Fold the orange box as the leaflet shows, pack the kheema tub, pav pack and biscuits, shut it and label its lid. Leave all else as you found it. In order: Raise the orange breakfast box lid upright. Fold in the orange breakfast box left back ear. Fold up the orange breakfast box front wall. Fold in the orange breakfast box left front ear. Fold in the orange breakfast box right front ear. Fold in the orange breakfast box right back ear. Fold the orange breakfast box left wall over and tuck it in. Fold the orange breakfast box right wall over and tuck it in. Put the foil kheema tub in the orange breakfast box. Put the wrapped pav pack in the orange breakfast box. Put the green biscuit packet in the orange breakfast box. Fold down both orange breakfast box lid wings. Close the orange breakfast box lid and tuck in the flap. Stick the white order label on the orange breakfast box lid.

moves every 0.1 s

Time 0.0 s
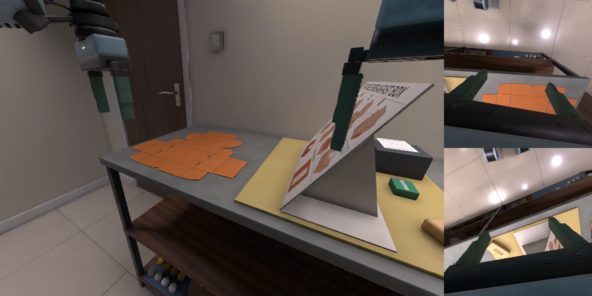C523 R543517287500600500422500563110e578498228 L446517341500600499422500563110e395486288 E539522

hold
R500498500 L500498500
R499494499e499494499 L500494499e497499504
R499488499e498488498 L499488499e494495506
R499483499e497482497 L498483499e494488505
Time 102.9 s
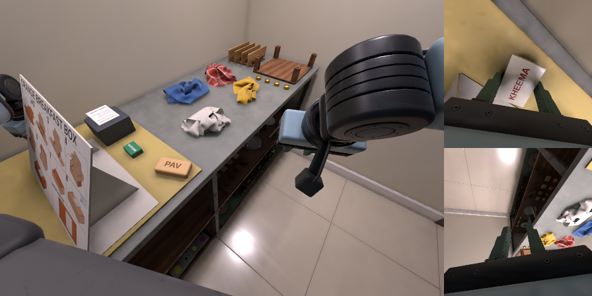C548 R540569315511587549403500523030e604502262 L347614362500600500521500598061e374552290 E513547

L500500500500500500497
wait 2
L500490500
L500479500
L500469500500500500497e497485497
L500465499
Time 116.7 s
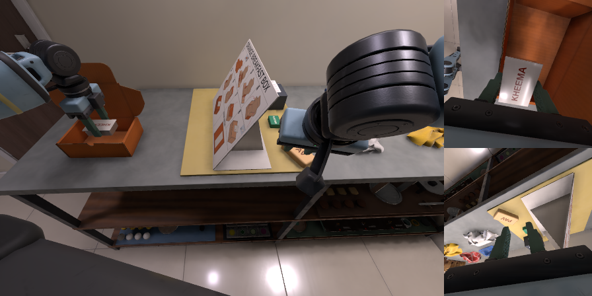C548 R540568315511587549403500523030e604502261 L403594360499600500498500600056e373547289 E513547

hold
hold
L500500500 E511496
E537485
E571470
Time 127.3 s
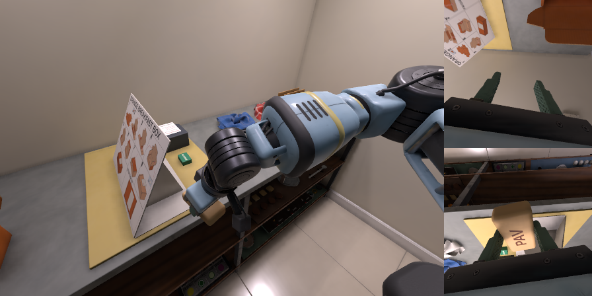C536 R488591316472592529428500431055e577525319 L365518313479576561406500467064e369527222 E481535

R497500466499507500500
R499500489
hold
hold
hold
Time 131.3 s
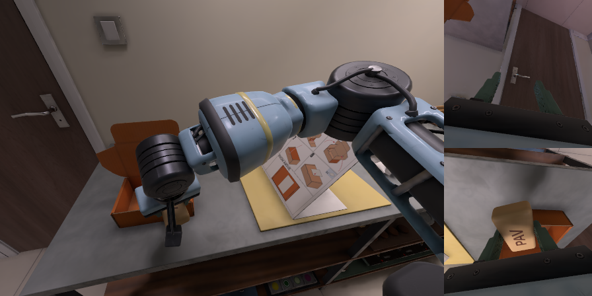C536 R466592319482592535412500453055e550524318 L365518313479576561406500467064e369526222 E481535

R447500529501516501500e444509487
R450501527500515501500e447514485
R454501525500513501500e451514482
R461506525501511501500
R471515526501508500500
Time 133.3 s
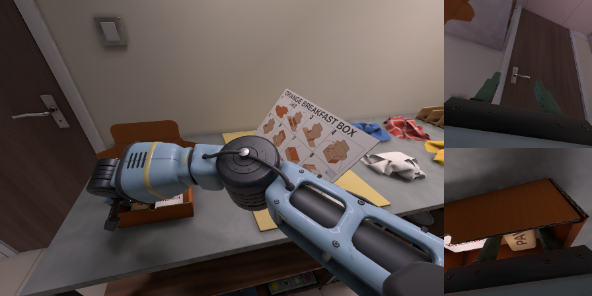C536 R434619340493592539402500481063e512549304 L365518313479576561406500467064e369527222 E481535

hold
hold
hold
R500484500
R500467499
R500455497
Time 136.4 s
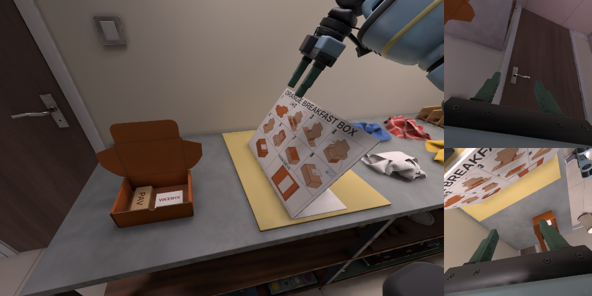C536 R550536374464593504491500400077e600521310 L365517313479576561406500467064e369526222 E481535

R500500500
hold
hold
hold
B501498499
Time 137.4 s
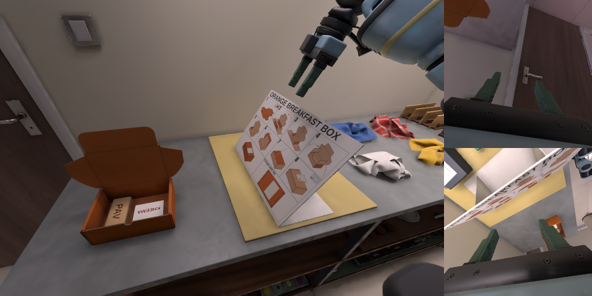C536 R550536374465594504491501400077e598521309 L365517313479576561405500467064e367526219 E481535

B519467476
B518468476
B517471478
B515475481
B511481486
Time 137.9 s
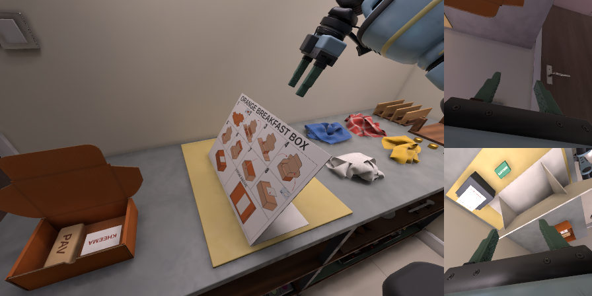C536 R550536374465593504491501400077e598521309 L365517313479576561406500467064e367526220 E481535

B507488491
hold
hold
hold
hold
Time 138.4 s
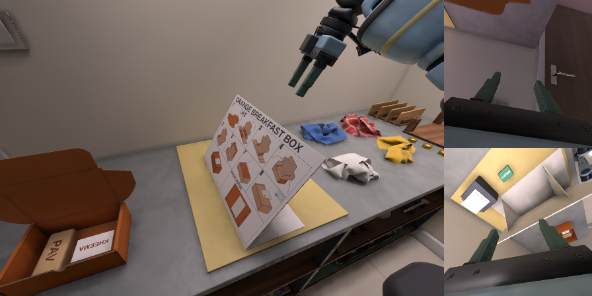C536 R550536374465594504491501400077e600521310 L365517313479576561406500467064e369526223 E481535

hold
hold
hold
hold
hold
hold
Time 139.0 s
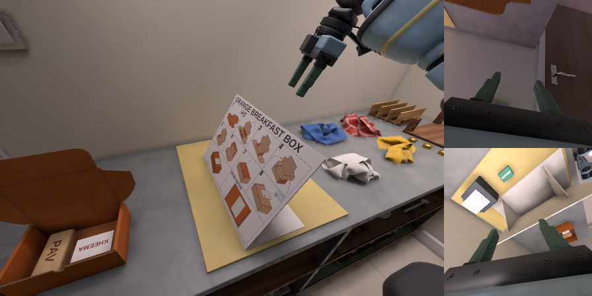C536 R550536374465594504491501400077e600521310 L365517313479576561406500467064e369526222 E481535

R502527503500495500500
R503554505500489500500
R505566507500487499500
R505564507500487499503e508525501
R504563505500487500500e505523503
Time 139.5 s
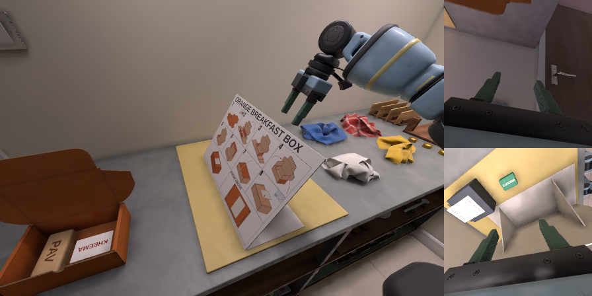C536 R552562376466594497509501400079e604533311 L365517313479576561406500467064e369526222 E481535

R504562505500487500500e500524505
R505562505500488499500e497524506
R504559505500490499500e495523506
R502553503500494500500e498521502
R501546501
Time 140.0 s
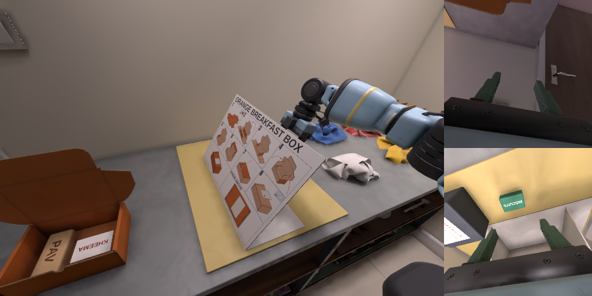C536 R554595379467594490529500404080e603545313 L365517313479576561406500467064e369526222 E481535

R501526500
R500508500
hold
hold
hold
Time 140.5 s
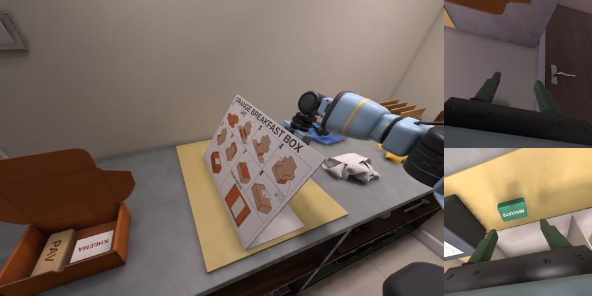C536 R554601379467594490528500404080e604548313 L365517313479576561406500467064e369526222 E481535

hold
R501512503
R502524505
R502528503
R501524502500500500497
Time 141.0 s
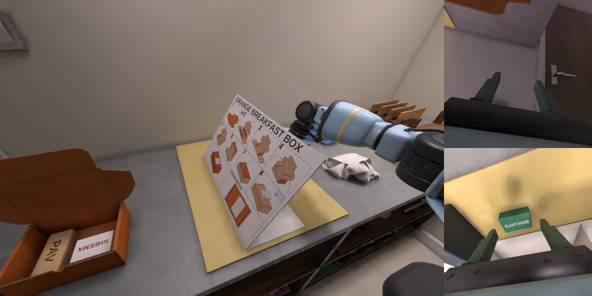C536 R555611380467594490529500404080e602552314 L365517313479576561406500467064e369526222 E481535

R500519500500500500496
R500514500500500500497
R500507500
R500503500500500500497
hold
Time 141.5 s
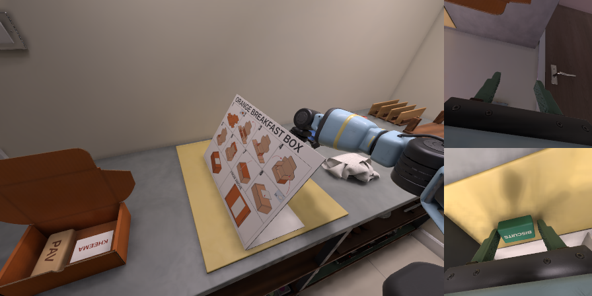C536 R554616380467594490529500404071e601555314 L365517313479576561406500467064e369526222 E481535

R500500500500500500497
hold
R500499500500500500497
hold
R500500500500500500497
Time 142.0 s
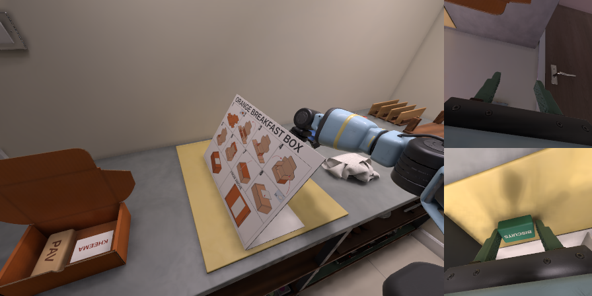C536 R554616380467594490529500404062e601555314 L365517313479576561406500467064e369526222 E481535

hold
R500500500500500500497
R500500500
R500500500500500500497
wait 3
R500488500
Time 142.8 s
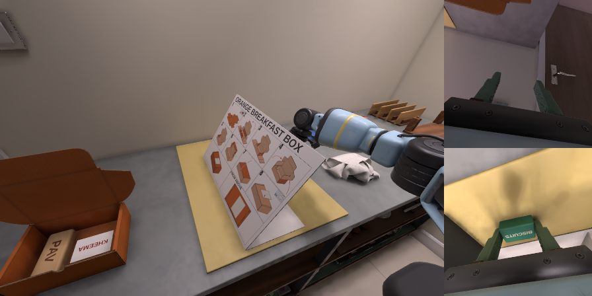C536 R554616380467594490529500404059e601555314 L365517313479576561406500467064e369526222 E481535

R500474500e503485499
R500461500
R499453499
R498448497500501500500
R497447493500502500500
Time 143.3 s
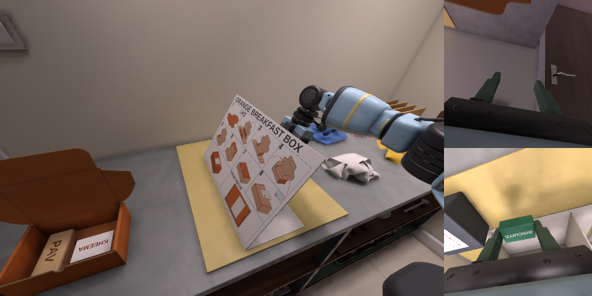C536 R554595380467594491528500404059e603546313 L365517313479576561406500467064e369526222 E481535

R494445487500504500500e508476495
R492444483500506500500e509476494
R491444480500506500500e508479493
R490445480499506500500e504480494
R490444480499506500500e500477496
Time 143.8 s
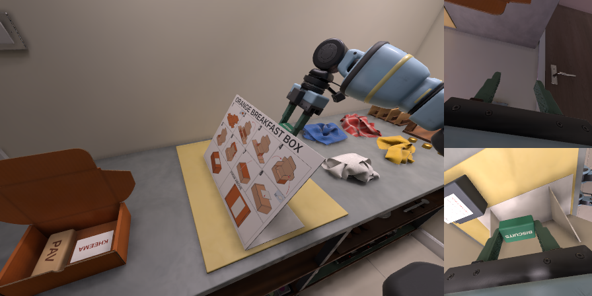C536 R550564371467594494518500402059e607534310 L365517313479576561406500467064e369526222 E481535

R490444480500506500500e499477495
R490443480500506501500e497476495
R491448482499506500500
R495468489
R498491496500501500500
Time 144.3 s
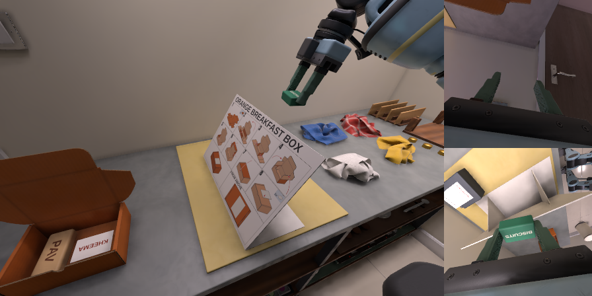C536 R546537361466594497508500400059e605523308 L365517313479576561406500467064e369526222 E481535

hold
hold
R500500501
hold
R500500500 B500501500
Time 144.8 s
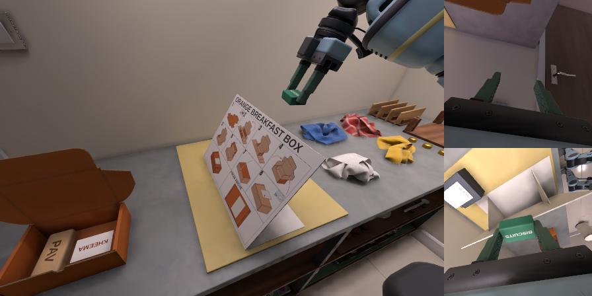C536 R546537361466594497508500400059e605523308 L365517313479576561406500467064e369526222 E481535

B500505500
B500510500
B500516500
B501521500
B501525500
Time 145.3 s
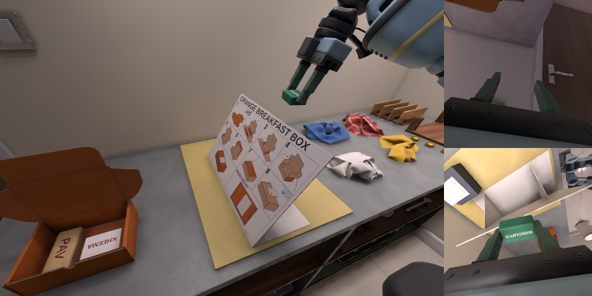C536 R546537361466594497508500400059e605523308 L365517313479576561406500467064e368526222 E481535

B501529500
B501532500
B501534500
B501535501
B501536501
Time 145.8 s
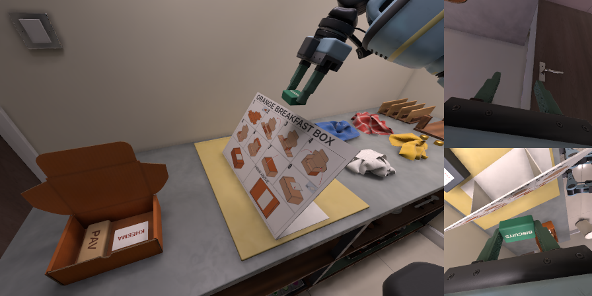C536 R546537361466594497508500400059e605523308 L365517313479576561406500467064e369526222 E481535

B501536500
B501534500
B501533500
B500530500
B500527500
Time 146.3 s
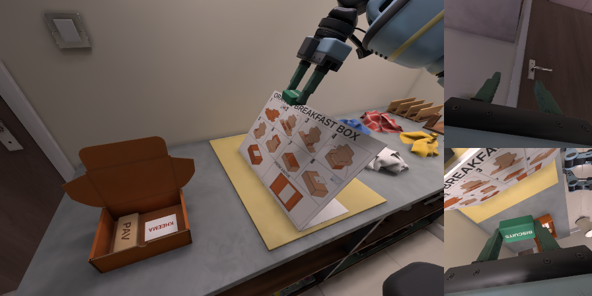C536 R546537361466594497508500400059e605523308 L365517313479576561406500467064e369526222 E481535

B501523500
B501519500
B500514500
B500509500
hold
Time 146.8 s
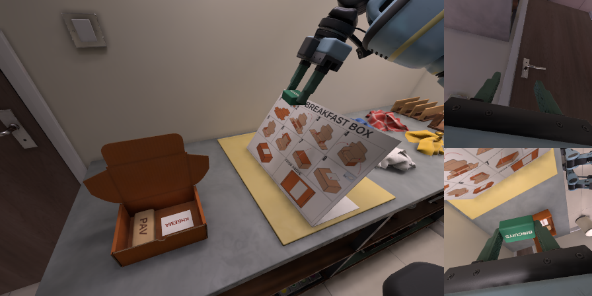C536 R546537361466594497508500400059e606523308 L365517313479576561405500467064e369526222 E481535

hold
hold
R479514492500510500500
R457528483500520500500
R449534479500523500500
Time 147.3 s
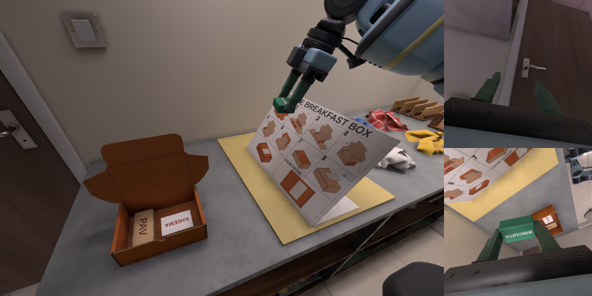C536 R537543357466594503493500400059e606525308 L365517313479576561406500467064e369526222 E481535

R451534480500524500500e495503504
R451534480500524501500e489499506
R451533479500523501500e482498509
R450534479500523501500e475498512
R451533480500524500500
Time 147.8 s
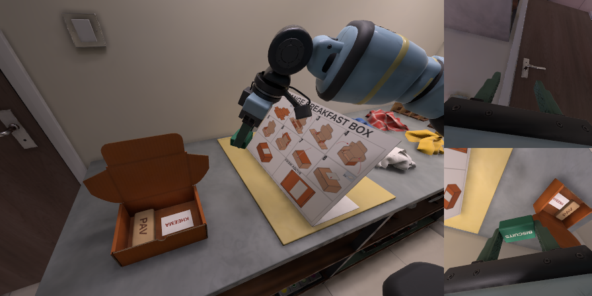C536 R510562346471594517451501413059e598525312 L365517313479576561406500467064e369526222 E481535

R452533480499524500500
R452533480500523501500
R452533480500523501500e448499512
R452534479500524501500e443499509
R452533479500524501500e439501505
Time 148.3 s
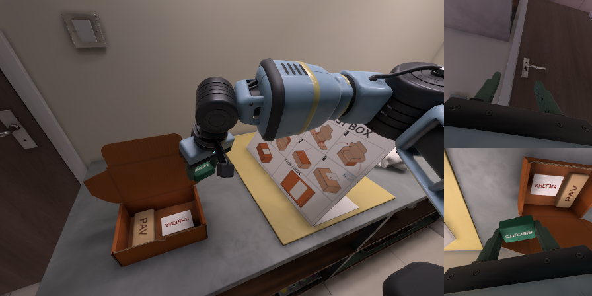C536 R483581335481594528418500443059e572525319 L365517313479576561406500467064e369526222 E481535

R455533481500523500500
R464534492500517500500
R474532503500511501500
R487520506
hold
